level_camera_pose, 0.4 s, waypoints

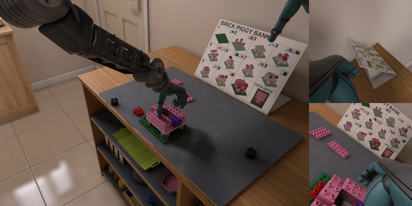R 52 518 696, 0 100 1, 80 0 60, 80, tips 13 -4 124, 24 90 125, 7 91 125, -10 40 66. L 313 208 514, 0 100 0, -60 0 80, 96, tips 15 12 123, 21 -106 124, 4 -106 125, -13 -107 122. Base. Camera 614, -1 58 82, 100 1 0
R513629424500600501580500560080t500500500i500500500m500500500r500500500 L578552378500600500440500580096t500500500i500500500m500500500r500500500 B500500500

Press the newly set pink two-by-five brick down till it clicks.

R513634424505600505580493559062t504518501i500501501 L578552379500600500440500580096
